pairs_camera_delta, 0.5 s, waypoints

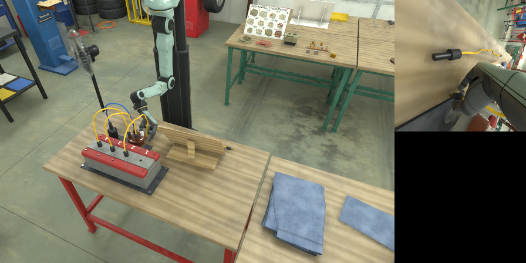R -324 38 1689, -25 96 -14, 91 28 30, 18, tips 20 30 148, 20 82 150, 8 53 89, -14 48 79. Base. Camera 1186, -2 -74 -67

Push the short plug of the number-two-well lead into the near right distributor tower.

position x=+0 y=+2 z=-1 rotation rx=-0.1 ry=+0.0 rz=+0.0 grip=-2 thumb thumb_x=+0 thumb_y=+3 thumb_z=+0 index index_x=+0 index_y=-2 index_z=+0 middle middle_x=-1 middle_y=+0 middle_z=+0 ring ring_x=+0 ring_y=+0 ring_z=+0 | base forward=+0 left=+0 turn_left=-0.1
